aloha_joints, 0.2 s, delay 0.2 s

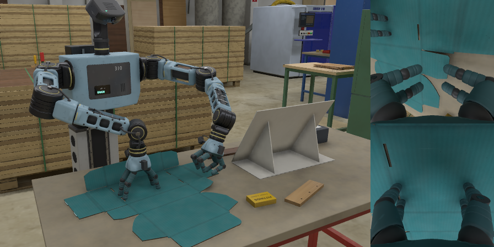R joints 82 25 -106 87 83 -70 -25, 476 -81 814, 1 0 -100, 1 100 0, 112, tips 19 -65 131, 19 67 131, -19 67 131, -19 -66 131. L joints 83 33 -106 65 118 -59 -70, 567 144 844, 0 -42 -91, 2 91 -42, 32, tips 19 25 110, 19 -23 109, -19 -23 109, -19 25 110. Torso joints 692. Base. Camera 1471 -634 1388, -76 58 -28, 61 80 0
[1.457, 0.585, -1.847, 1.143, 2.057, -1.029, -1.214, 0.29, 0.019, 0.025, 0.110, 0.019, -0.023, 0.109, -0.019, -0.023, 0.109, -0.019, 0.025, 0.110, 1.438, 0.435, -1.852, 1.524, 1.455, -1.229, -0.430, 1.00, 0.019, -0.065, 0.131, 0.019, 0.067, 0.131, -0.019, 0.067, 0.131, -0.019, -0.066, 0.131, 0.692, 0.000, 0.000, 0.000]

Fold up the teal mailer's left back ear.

[1.364, 0.553, -1.825, 1.034, 2.059, -1.008, -1.304, 0.30, 0.019, 0.025, 0.110, 0.019, -0.025, 0.110, -0.019, -0.025, 0.110, -0.019, 0.025, 0.109, 1.414, 0.429, -1.862, 1.502, 1.449, -1.207, -0.445, 0.90, 0.019, -0.058, 0.133, 0.019, 0.060, 0.133, -0.019, 0.061, 0.132, -0.019, -0.058, 0.134, 0.691, 0.000, 0.000, 0.000]
